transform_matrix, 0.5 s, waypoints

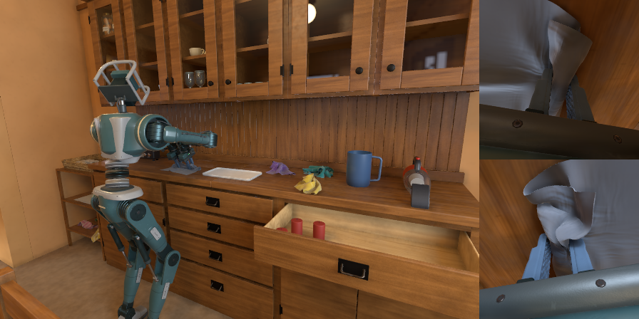R 474 -18 208, 35 1 -93, -93 -3 -35, 23. L 476 96 208, 36 1 -93, 93 2 36, 19. Base. Camera -770 -1289 599, 80 56 -20, 57 -82 -3
right matrix: 0.035 -0.934 0.355 0.474 -0.999 -0.033 0.014 -0.018 -0.001 -0.355 -0.935 0.208; gripper: 0.023
left matrix: -0.025 0.931 0.365 0.476 1.000 0.025 0.007 0.096 -0.003 0.365 -0.931 0.208; gripper: 0.019
base: 0.000 0.000 0.000

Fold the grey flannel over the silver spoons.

right matrix: 0.035 -0.802 0.596 0.473 -0.999 -0.027 0.023 -0.018 -0.002 -0.596 -0.803 0.209; gripper: 0.021
left matrix: -0.027 0.793 0.609 0.473 1.000 0.022 0.016 0.096 -0.001 0.609 -0.793 0.209; gripper: 0.014
